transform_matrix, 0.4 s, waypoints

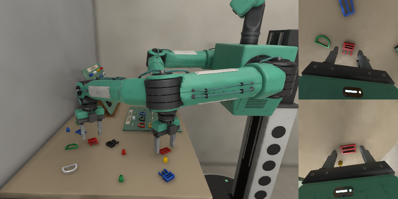R 425 204 24, 0 0 -100, -81 -58 0, 71. L 744 149 41, 1 0 -100, -84 -54 -1, 60. Base. Camera 493 850 453, 0 -95 -33, -100 -1 2
right matrix: 0.581 -0.814 -0.003 0.425 -0.814 -0.581 0.004 0.204 -0.006 0.000 -1.000 0.024; gripper: 0.071
left matrix: 0.538 -0.843 0.008 0.744 -0.843 -0.538 0.002 0.149 0.003 -0.008 -1.000 0.041; gripper: 0.060
base: 0.000 0.000 0.000

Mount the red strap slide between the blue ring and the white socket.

right matrix: 0.582 -0.814 -0.003 0.425 -0.814 -0.582 0.005 0.203 -0.006 0.000 -1.000 0.013
